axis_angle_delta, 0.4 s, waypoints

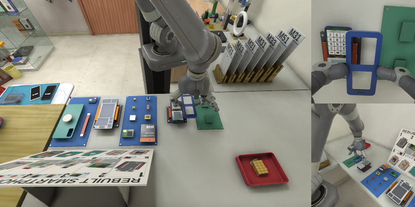R 474 -36 79, 1 2 -100, 32 95 2, 45, tips 0 -37 159, 30 112 167, 0 32 160, -30 112 167. Base. Camera 777 -278 586, -57 17 -80, 33 94 -4

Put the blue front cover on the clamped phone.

position: -1.6 -4.7 -1.9; rotation: -0.92 0.38 -0.04 1.1; gripper: 4.2; thumb: 0.0 0.2 -0.1; index: 0.0 0.6 -0.5; middle: 0.0 -0.2 -0.1; ring: 0.0 0.0 0.0
base: 0.0 0.0 0.0
